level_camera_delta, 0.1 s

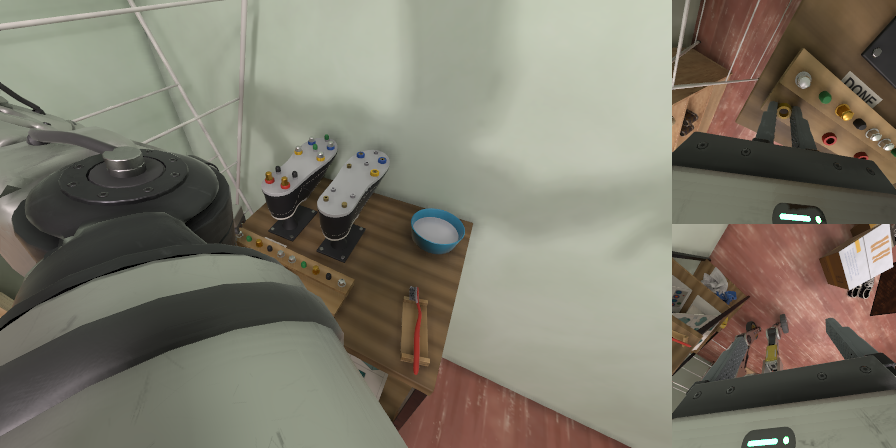R 431 267 -131, 0 100 0, 53 0 -85, 110. L -263 504 441, 0 100 0, 99 0 -12, 20. Base. Head 58 44. Camera 530, 0 70 72, 100 0 0

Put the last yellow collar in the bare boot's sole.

L500500500500500500481 B500500500
